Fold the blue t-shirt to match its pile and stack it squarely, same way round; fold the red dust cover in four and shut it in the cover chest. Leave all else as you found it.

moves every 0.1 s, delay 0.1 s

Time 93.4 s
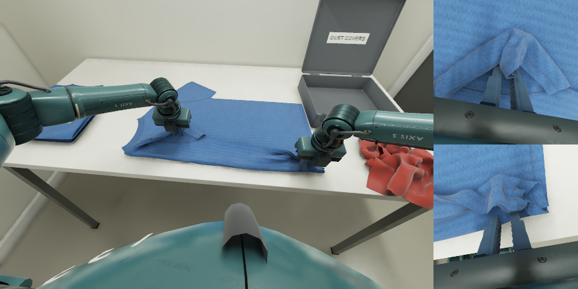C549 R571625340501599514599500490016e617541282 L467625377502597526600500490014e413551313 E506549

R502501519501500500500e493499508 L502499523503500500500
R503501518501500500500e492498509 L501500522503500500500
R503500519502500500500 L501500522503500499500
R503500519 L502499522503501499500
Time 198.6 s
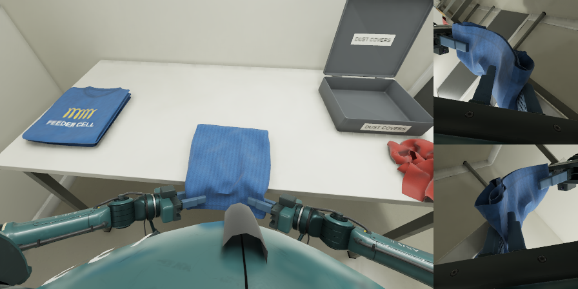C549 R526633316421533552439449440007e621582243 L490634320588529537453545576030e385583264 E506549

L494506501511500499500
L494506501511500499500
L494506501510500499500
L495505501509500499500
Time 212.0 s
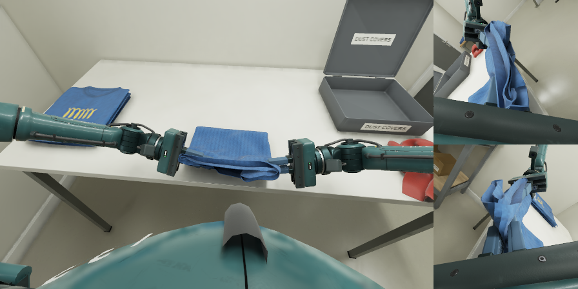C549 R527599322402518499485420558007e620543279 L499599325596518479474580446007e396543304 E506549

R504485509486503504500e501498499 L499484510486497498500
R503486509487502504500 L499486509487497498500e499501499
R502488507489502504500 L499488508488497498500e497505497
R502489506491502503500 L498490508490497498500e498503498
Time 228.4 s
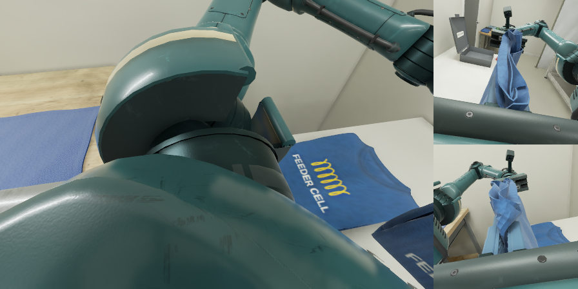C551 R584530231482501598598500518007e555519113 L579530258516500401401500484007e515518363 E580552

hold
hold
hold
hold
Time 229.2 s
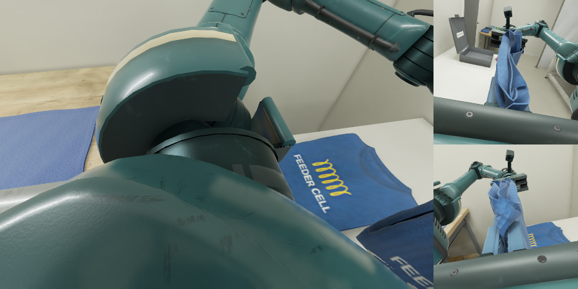C551 R584530231482501598598500518007e556519113 L579530258517500401401500483007e516518363 E580552

R500512499e500513500 L500512500e500512500
R500520499e500519500 L500520501e500519500
R500524500e500521500 L500524501e500522500
R500523500e500522500 L500523501e500522500
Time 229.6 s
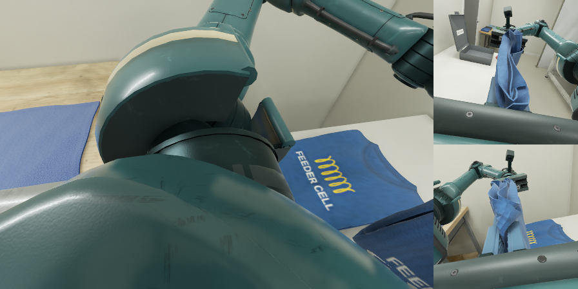C551 R584531231482501598598500518007e556518113 L579531258516500401401500484007e516517363 E580552

R500519500e499521500 L500520500e500521500
R500512499e499516500 L500512500e499516500
R500505499
L500500501
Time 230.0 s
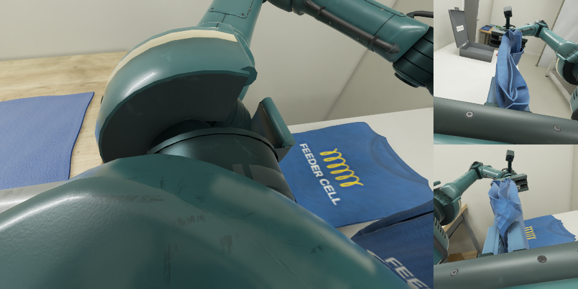C551 R584530231482501598598500518007e556519113 L579530258516500401401500484007e516518363 E580552

hold
hold
hold
hold
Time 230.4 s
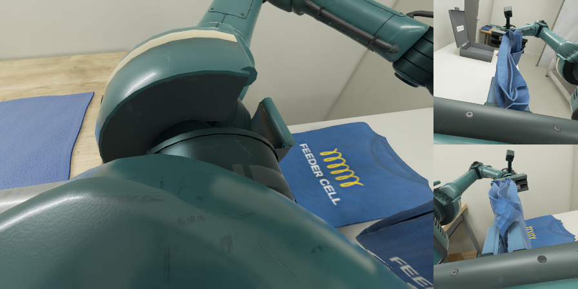C551 R584530231482501598598500518007e556520113 L580530258517500401401500483007e516518363 E580552

hold
E488499
E462498
E429496
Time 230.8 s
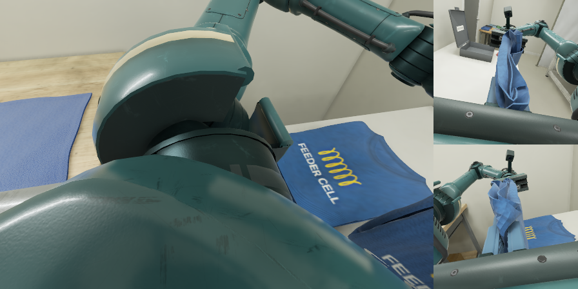C551 R584530235477501597597500523007e562520116 L578530262522500402402500478007e510518363 E577551

E399494
E380492
E378492
E392493
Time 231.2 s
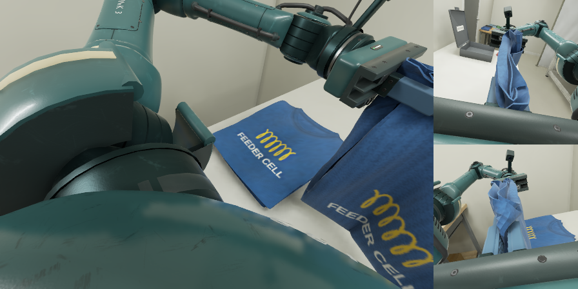C550 R576531268441501580580500559007e603520149 L560531290558500419419500442007e457519356 E554550

E423495
hold
hold
hold
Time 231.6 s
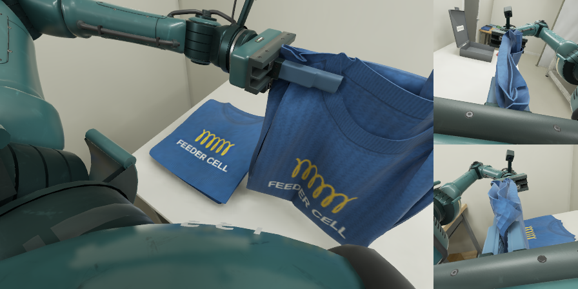C549 R561531290418501557557500582007e624520186 L539531305581500442442500419007e420519335 E535549

hold
hold
hold
hold
hold
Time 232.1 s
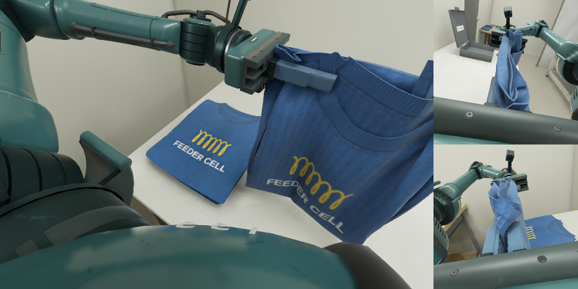C548 R560531290417501556556500583007e625520188 L538531306582500443443500418007e419519334 E535549

hold
hold
hold
hold
R500498500 L499498500
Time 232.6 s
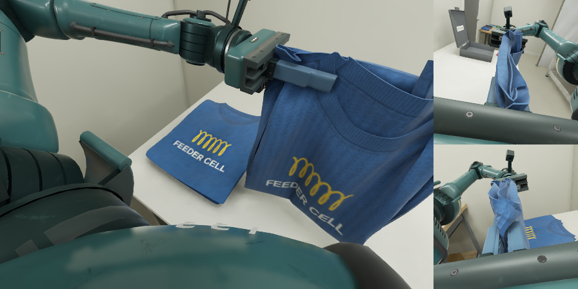C548 R560531290417501556556500583007e625520188 L538531306582500443443500418007e419519334 E535549

R499496501 L499496501
R498494501 L497493501
R497492501 L496491502
R495490501 L495490502
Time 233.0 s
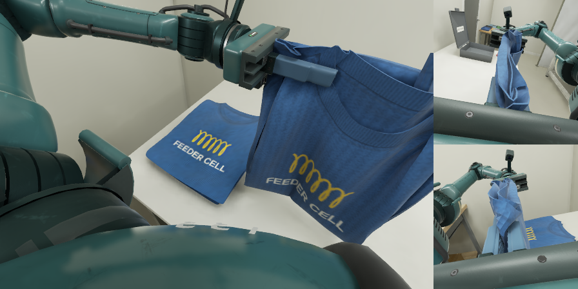C548 R560529291417501556556500583007e625520188 L537529306582500443443500418007e418518334 E535549

R494489502500501500500 L493489503
R492489503 L491490504
R489491504500501501500 L489491505e489506494
R487495505 L487495506e488510494
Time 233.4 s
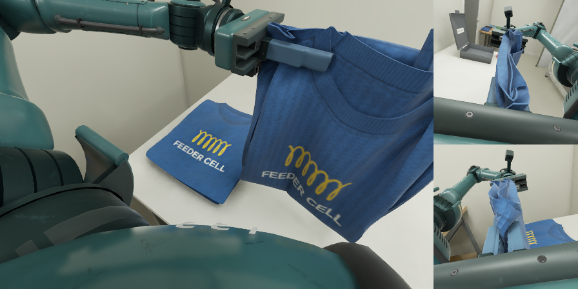C548 R556524292418501557557500582007e625517189 L534524307582500443443500418007e415518332 E535549

R485498505 L484498507
R481499506 L481499507
R479500507 L478499508499501500500e483516490
R477500509 L475499509
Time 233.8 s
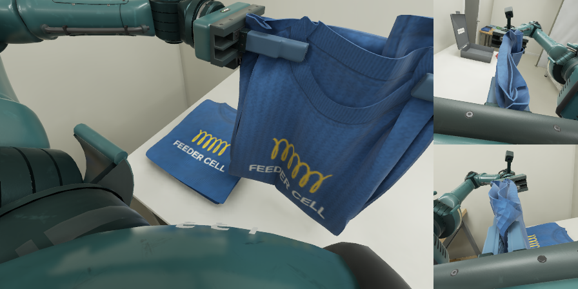C548 R549523295418500557557500582007e625516195 L526523310582500443443500418007e409522328 E535549

R475499509 L474500510
R473499509501500500500 L473499510
R473499510 L473499511
R474499510 L473499511
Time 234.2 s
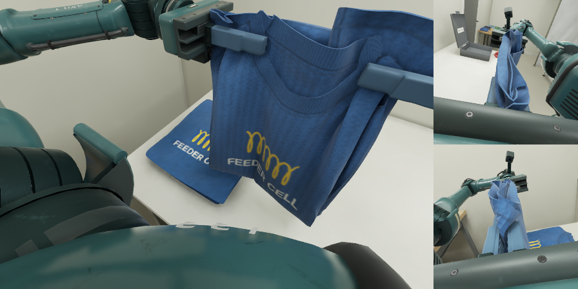C548 R537523299418501557557499582007e626516205 L515523315582500442442500418007e401530322 E535549

R474499510500500501500 L473499510
R475499509 L474500510
R476500509 L475500510
R478500509 L476500509
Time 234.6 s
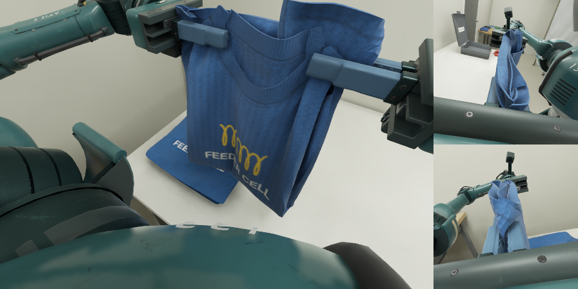C548 R526523304418500557557500582007e625520219 L503523319582500442442500418007e395537316 E535549

R479500509500501501500 L477500509
R479500509 L478501510
R479501509 L478502509e495512491
R479502508 L478502509e495512491
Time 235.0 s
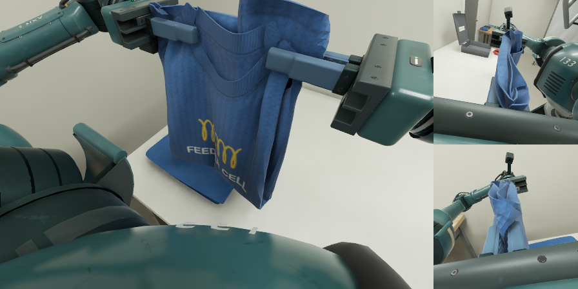C548 R516523308418500557557500582007e623526232 L493523323582500442442500418007e391542311 E535549

R480502508 L478502509e496512491
R480502509 L479503509
R480503509 L479504509
R480504508 L479505509
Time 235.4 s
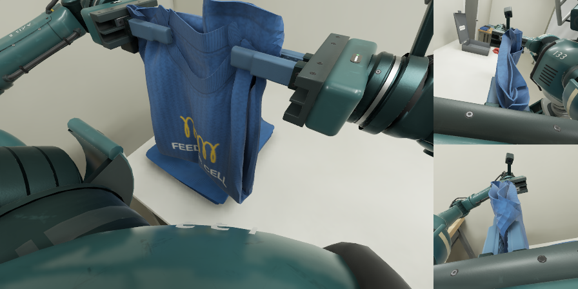C548 R506525311418501557557500582007e618532243 L484525327582500442442501418007e390548307 E535549

R481504508 L479504508
R482504507 L481504508
R485503507 L483503507
R488502506 L487503505
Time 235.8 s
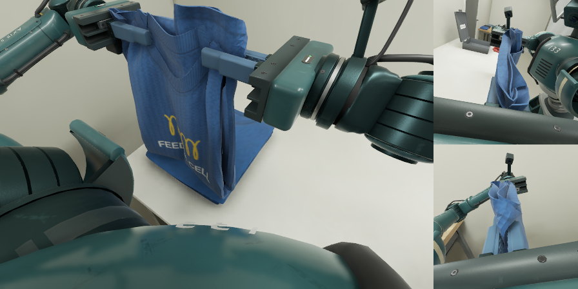C548 R498527315418501557557500582007e611538253 L475527331582500442442501418007e389550304 E535549

R490502504 L489503505
R493502503 L492502504
R496501502 L494501503
R498501501
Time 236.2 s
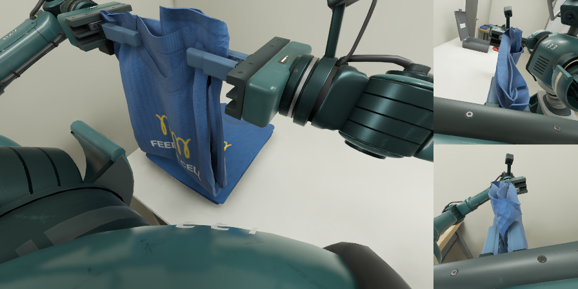C548 R493528317418501557557500582007e607540257 L471528332582500442442501418007e388550303 E535549

hold
hold
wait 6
R502501500500500501500 L500501500499500500500
R502503500 L500503500
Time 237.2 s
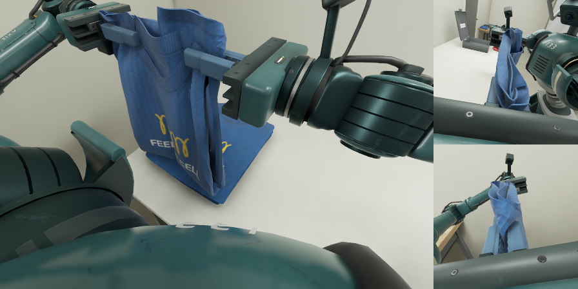C548 R493528317418501557557500582007e607541258 L471528333582500442442501418007e388550303 E535549

R502505500500501501500 L500505501499499501500
R502507500499501501500 L500507501498499502500
R502508501499501501500 L501509502
R503510503499501502500 L502510503498499501500e500504499
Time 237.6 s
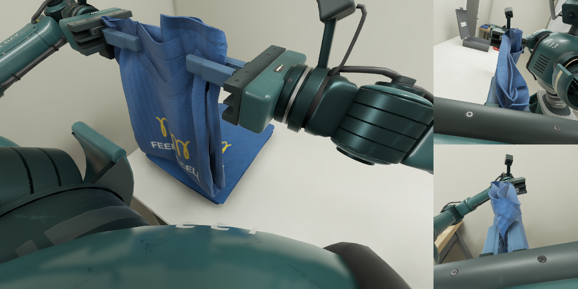C548 R493530317418500558558501582007e607544258 L471530333582500443443498418007e388551303 E535549

R504511504498501502500 L502511504498499502500
R505511505498501502500 L503511505498499502500
R505511506497502502500 L504511506497498503500
R506511507495502503500 L504511508495498504500
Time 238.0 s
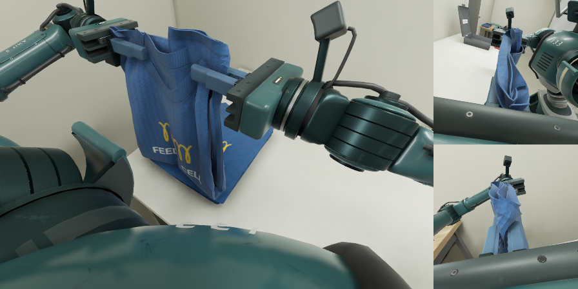C548 R494535319419500559559505581007e606549257 L472535335583500444444495417007e388551303 E535549

R508509509494502504500 L505510510493497505500
R510509512492502505500 L507509512492497506500
R511508514492503506500 L509508514492496506500
R511509516491503506500 L510509517492496506500
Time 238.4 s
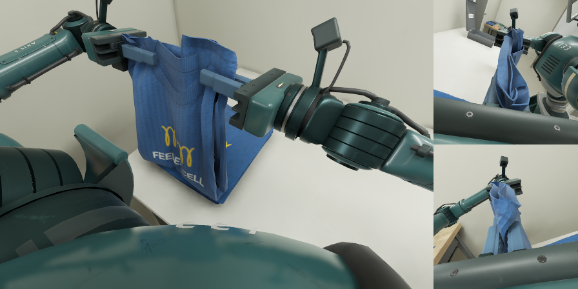C548 R497539324421501561560517578007e606552256 L475539339585501447448483416007e389549304 E535549

R512509517491503506500 L510510518492496507500
R512510517491503505500 L511510517492496507500
R513511517491503505500 L511511517492496508500
R513512517490503506500 L510512518492496508500
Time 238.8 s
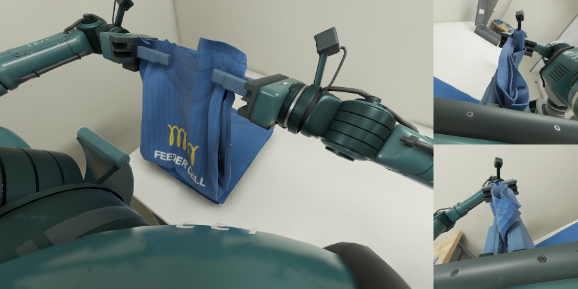C548 R502543331423503564562531572007e606554255 L480543346587503451455468417007e391544309 E535549

R513514518490503506500 L511514518492495508500
R513515518490503505500 L511515519492495509500
R513515518489503505500 L511516519491495509500
R513516518489503506500 L512516519492495509500
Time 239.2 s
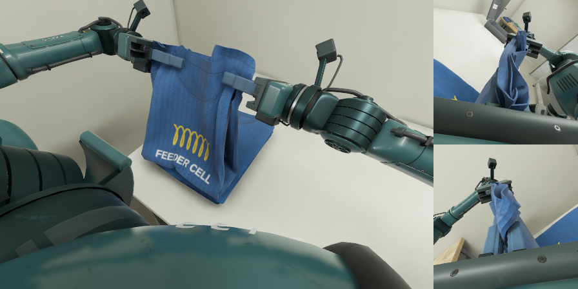C548 R507549339426506567561547564007e607554255 L484549354589509456464453419007e394539315 E535549

R513517518490503505500 L511517519492495509500
R513518518489503505500 L511518519492496509500
R513519518488503505500 L511519519492496510500e513496515
R513520518488503505500 L511520518492495510500
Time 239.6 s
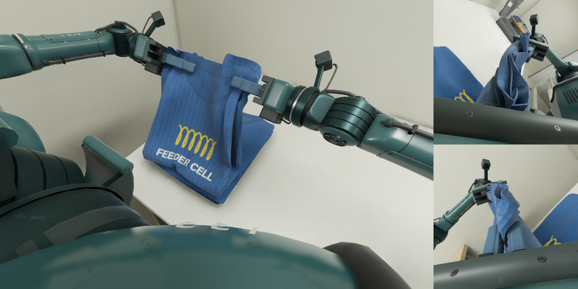C548 R512556346428511568559561553007e606550257 L490556362590515459476440424007e399535321 E535549

R513520517489503505500 L511520517492495510500
R512519516490502504500 L510519517493496510500
R510517513491502504500 L508517514494497508500
R509513511492502503500 L506514511495497506500e509503509
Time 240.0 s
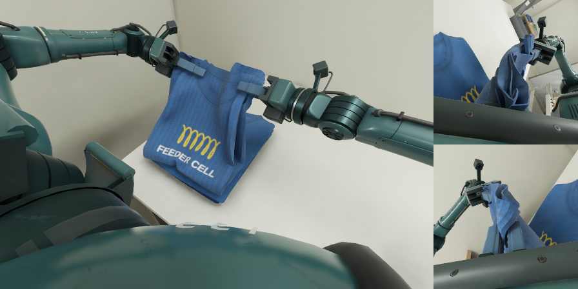C548 R517563354429517569556572541007e604542260 L494563369590523462489430430007e406532327 E535549

R507511508494502502500 L505510509496497505500
R506507505496502501500 L503507506497498504500
R504504502 L501504503
hold
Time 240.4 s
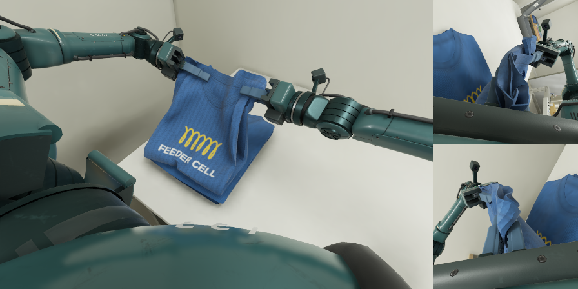C548 R519568357430520569555576534007e602537262 L497568372589527463495425434007e409534330 E535549

L499500501
hold
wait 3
R503503502499500501500 L500502502499499501500
R504506503497500501500 L501504504499499502500
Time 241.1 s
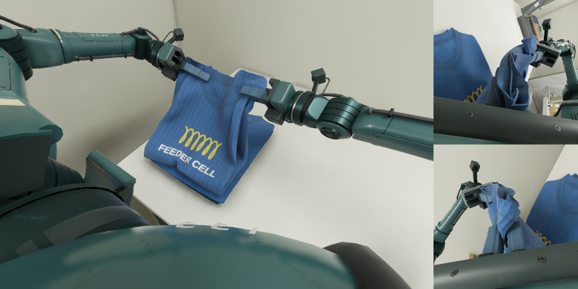C548 R519568357430520569555576534007e602537262 L497568372589527463495425434007e410534331 E535549

R505509505496501501500 L503507506498499503500
R506511507495501502500 L505510508497499505500
R507514508493501502500 L506513510496498506500
R508516509492501502500 L506514510496498507500
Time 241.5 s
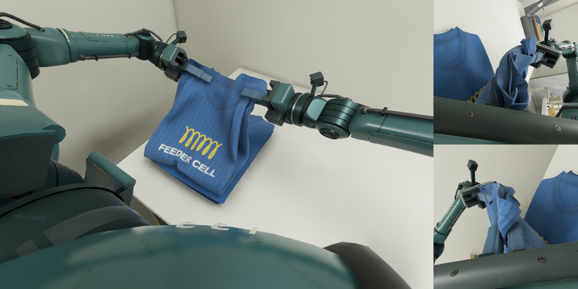C548 R520571359430521568553579530007e599533264 L498571374588530463499423436007e413534333 E535549

R508517510492501503500 L505514510496498507500
R508517510492501503500 L505515511496497507500
R507517509492501502500 L506515510496497507500
R507517508492501502500 L506515510496498507500
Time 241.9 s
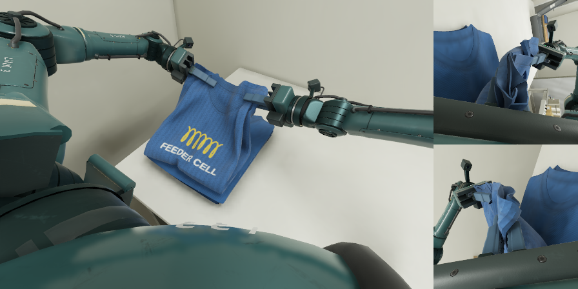C548 R523577363430526566550584520007e593529269 L501577379586536463508420441007e419534337 E535549

R508516508492501502500 L505515509495498507500
R508516508492501502500 L504515509495498507500
R507516507492501503500e491508506 L504515508495499507500
R506517507492501503500e493513505 L504514508495499507500
